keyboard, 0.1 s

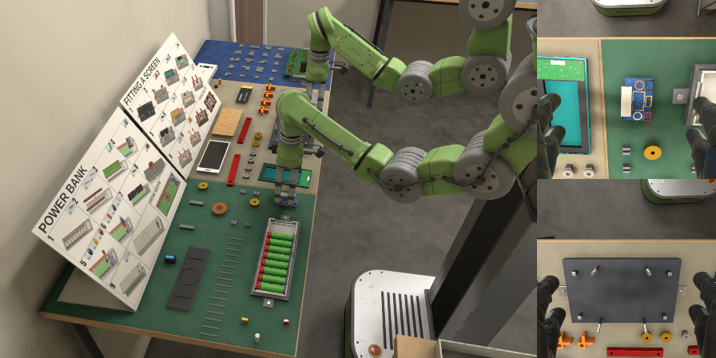R 157 761 1150, 0 100 0, -15 0 -99, 126, tips 18 -74 147, 18 74 147, -18 74 147, -18 -74 147. L 66 831 850, 0 100 0, -20 0 -98, 126, tips 18 73 147, 18 -72 147, -18 -72 147, -18 72 147. Base. Camera 899, 1 69 72, 100 -1 0

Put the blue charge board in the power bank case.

L> a1 f1 x19 index 0 2 0 middle 0 1 0 ring 0 -1 0
